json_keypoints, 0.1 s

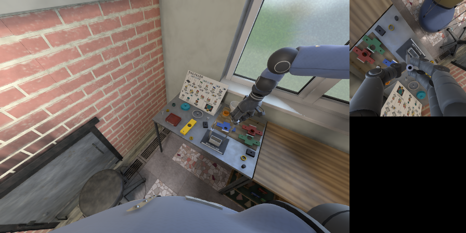R 585 -366 1105, 0 5 -100, -23 97 5, 3, tips 0 -13 176, 15 14 178, -15 11 177. Base. Head 2 50. Camera 133 -6 1670, 64 3 -77, 4 -100 -1
{"arm": {"points": [585.3, -372.3, 1224.6, 587.7, -377.1, 1104.2, 582.3, -355.0, 1105.3], "thumb": [0.0, -13.0, 175.8], "index": [15.2, 14.1, 177.7], "middle": [-15.2, 10.6, 177.2]}, "base": [0.0, 0.0, 0.000], "head": [0.036, 0.873]}

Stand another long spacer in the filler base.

{"arm": {"points": [586.3, -371.5, 1222.5, 587.7, -375.5, 1102.1, 583.0, -356.1, 1103.1], "thumb": [0.0, -4.3, 172.4], "index": [15.2, 6.2, 174.7], "middle": [-15.2, 4.4, 174.7]}}
